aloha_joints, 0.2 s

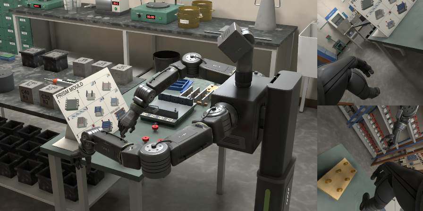R joints 97 11 -104 89 84 -40 -7, 522 116 906, 30 -6 -95, 9 100 -4, 23, tips 13 13 91, 14 60 91, 5 36 63, -8 33 55, -18 33 50. L joints 77 79 -81 98 84 -49 4, 532 406 897, 0 0 -100, -97 26 0, 34, tips 13 -16 104, 20 -62 105, 6 -63 106, -9 -34 55, -18 -33 50. Torso joints 654. Base. Camera -427 1540 1815, 44 -80 -41, -88 -48 -1
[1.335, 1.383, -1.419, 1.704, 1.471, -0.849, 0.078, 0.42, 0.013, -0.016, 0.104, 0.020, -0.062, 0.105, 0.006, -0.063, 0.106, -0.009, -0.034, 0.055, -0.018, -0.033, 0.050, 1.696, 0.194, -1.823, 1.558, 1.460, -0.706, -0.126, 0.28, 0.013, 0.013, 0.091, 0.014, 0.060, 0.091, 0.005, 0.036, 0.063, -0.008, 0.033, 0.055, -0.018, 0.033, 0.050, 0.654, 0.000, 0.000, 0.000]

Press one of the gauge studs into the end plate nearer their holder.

[1.335, 1.383, -1.419, 1.704, 1.470, -0.849, 0.079, 0.42, 0.013, -0.016, 0.104, 0.020, -0.062, 0.105, 0.006, -0.063, 0.106, -0.009, -0.034, 0.055, -0.018, -0.033, 0.050, 1.701, 0.126, -1.904, 1.705, 0.946, -0.754, 0.353, 0.15, 0.014, 0.023, 0.091, 0.014, 0.055, 0.091, 0.005, 0.036, 0.062, -0.008, 0.033, 0.055, -0.018, 0.033, 0.050, 0.654, 0.000, 0.000, 0.000]
